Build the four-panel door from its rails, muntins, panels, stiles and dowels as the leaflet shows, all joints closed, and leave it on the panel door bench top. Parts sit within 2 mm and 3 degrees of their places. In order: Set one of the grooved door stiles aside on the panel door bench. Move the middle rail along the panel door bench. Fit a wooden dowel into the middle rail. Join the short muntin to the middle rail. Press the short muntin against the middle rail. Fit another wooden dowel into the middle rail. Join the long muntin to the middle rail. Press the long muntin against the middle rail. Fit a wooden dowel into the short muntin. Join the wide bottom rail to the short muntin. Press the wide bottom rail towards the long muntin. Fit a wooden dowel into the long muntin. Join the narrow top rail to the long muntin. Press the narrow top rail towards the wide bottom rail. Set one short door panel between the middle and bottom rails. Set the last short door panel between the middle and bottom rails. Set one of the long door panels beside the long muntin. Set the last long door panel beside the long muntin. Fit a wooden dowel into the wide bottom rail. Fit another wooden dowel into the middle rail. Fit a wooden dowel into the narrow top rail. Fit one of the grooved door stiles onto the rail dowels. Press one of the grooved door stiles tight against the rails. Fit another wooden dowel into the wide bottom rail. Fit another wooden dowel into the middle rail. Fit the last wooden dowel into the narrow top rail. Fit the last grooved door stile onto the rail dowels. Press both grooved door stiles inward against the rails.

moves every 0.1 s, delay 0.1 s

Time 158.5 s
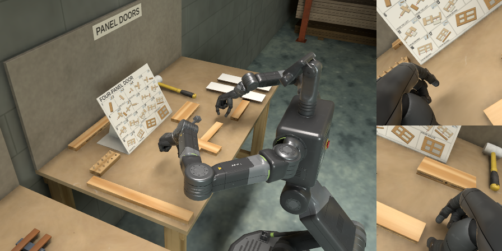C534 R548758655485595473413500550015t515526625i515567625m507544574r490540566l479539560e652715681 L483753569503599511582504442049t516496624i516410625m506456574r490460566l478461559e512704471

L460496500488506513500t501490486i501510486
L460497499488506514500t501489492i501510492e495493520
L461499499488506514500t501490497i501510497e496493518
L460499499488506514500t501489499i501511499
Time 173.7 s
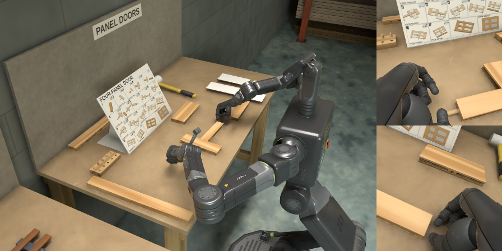C534 R547770655485595473413500550004t515533625i516560626m506543574r490540566l478539559e652719681 L497760568526582551589500455014t518474606i517432608m506457574r490460566l479461560e521714455

Lt500519517i500477517m498490532
Lt501529516i504468513m499462547
Lt499530508i506476505m501440537
Lt499521500m502455519
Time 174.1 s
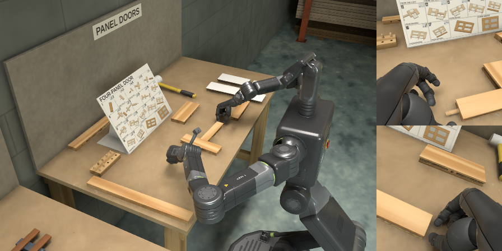C534 R547770655485595473413500550004t515533625i516560626m506543574r490540566l478539559e652719681 L497760568526582551589500455076t518502625i520400625m505423623r490460566l479461560e521714455

Lt497510498i503495499m501474501
Li502496499m500489499
hold
hold
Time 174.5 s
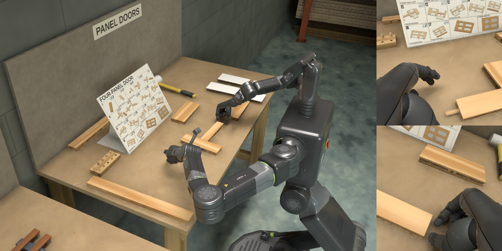C534 R547770655485595473413500550004t515533625i516560626m506543574r490540566l478539559e652719681 L497760568526582551589500455096t515512623i523395624m506396625r490460566l479461560e521714455

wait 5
R500492499
R500484499
R500477500
R501474500
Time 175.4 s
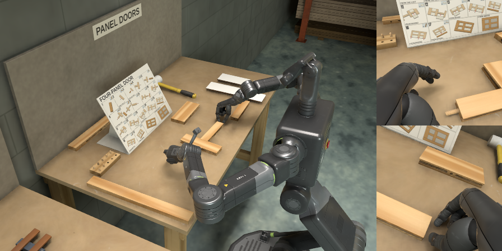C534 R547767655485595473413500550004t515533625i516560626m506543574r490540566l478539559e652718681 L497760568526582551589500455096t515512623i524394624m506394625r490460566l479461560e521714455

R501475500
R501479499
R500488499
hold
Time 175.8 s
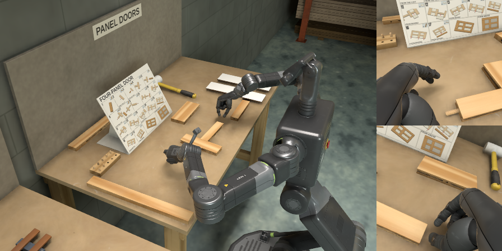C534 R548757655485595473413500550004t515533625i516560626m506543574r490540566l478539559e652716681 L497760568526582551589500455096t515512623i524394624m506394625r490460566l479461560e521714455

hold
hold
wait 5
B500498500
B500491500
